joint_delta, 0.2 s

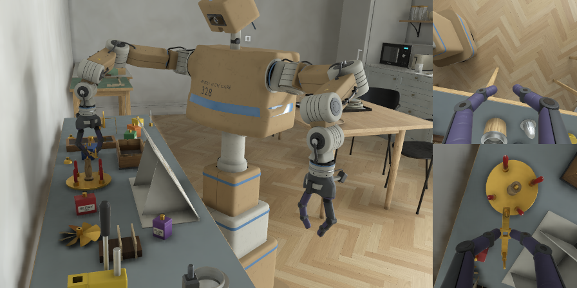R joints 102 23 -118 67 -73 19 -41, 486 -291 157, 0 0 -100, -100 10 0, 14, tips 0 -15 146, 0 16 146. L joints 114 63 -132 68 -74 17 -11, 368 583 156, 0 0 -100, 26 97 0, 27, tips 0 22 146, 0 -21 146. Torso joints 531. Base. Camera 1186 983 653, -70 -64 -31, -68 73 3

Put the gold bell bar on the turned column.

R501550510527492487535486t500519491i500472486 L500500500501500499501499t500500500i500500500 B500500500
